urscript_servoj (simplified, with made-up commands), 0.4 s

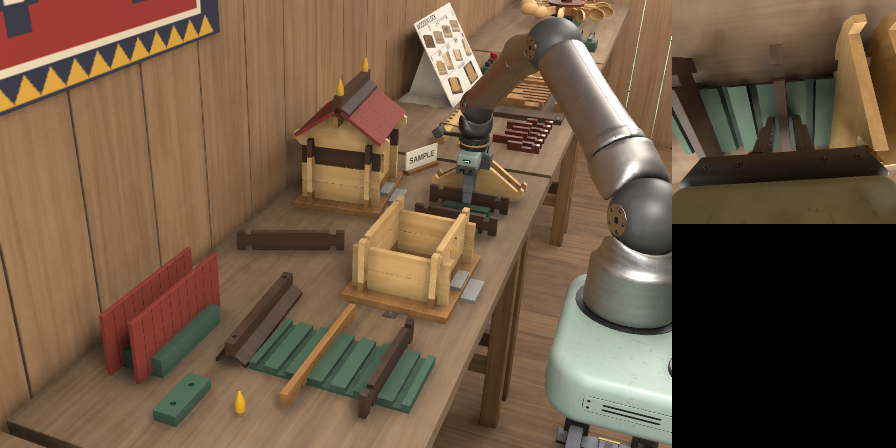R joints 53 56 -1 74 1 50 -54, 421 -509 38, 0 0 -100, -1 -100 0, 24. Torso joints 532. Base. Camera 78 1155 787, 34 -83 -45, -92 -38 1
servoj([0.9183, 0.9763, -0.0191, 1.2935, 0.0220, 0.8728, -0.9346])
rq_move(198)
set_torso([0.532])
set_base([0.000, 0.000, 0.0000])

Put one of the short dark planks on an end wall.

servoj([0.9183, 0.9802, -0.0190, 1.2949, 0.0220, 0.8660, -0.9347])
